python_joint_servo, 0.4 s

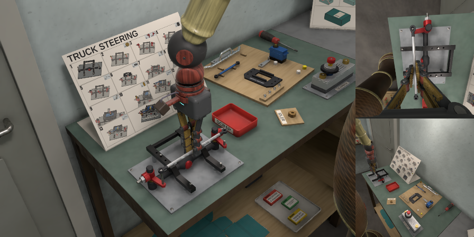R joints -47 23 40 91 0 26 132, 388 386 984, -1 0 -100, 100 9 -1, 6. Torso joints 415. Base. Camera -200 773 1621, 68 -40 -61, -55 -83 -7
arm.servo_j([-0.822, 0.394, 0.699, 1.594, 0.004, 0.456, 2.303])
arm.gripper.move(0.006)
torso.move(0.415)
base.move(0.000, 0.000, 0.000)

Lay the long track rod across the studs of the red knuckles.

arm.servo_j([-0.823, 0.411, 0.706, 1.586, 0.003, 0.439, 2.304])
arm.gripper.move(0.000)
